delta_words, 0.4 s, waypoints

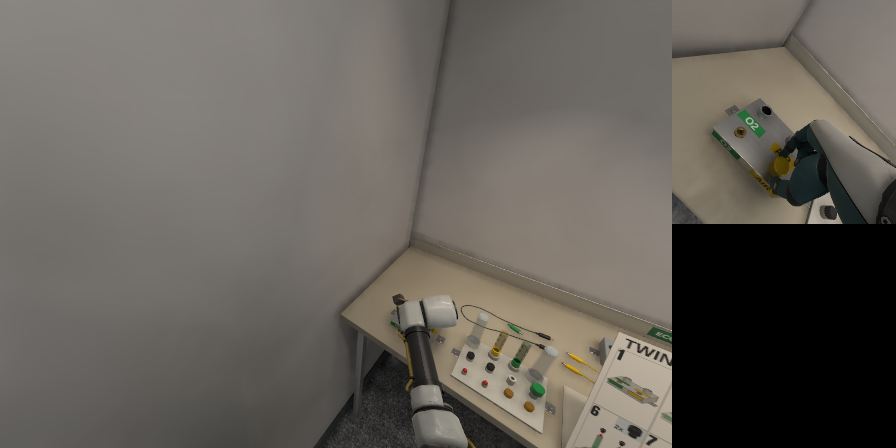R 281 667 515, 0 100 0, 46 0 89, 16, tips 14 26 124, 15 70 125, 7 44 70, -10 41 62, -22 41 56. Base. Camera 719, 0 49 87, 100 0 0

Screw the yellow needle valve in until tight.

R right 0 cw 1 close 10t483508500i516492500m500500500r500500500l500500499 B500500500
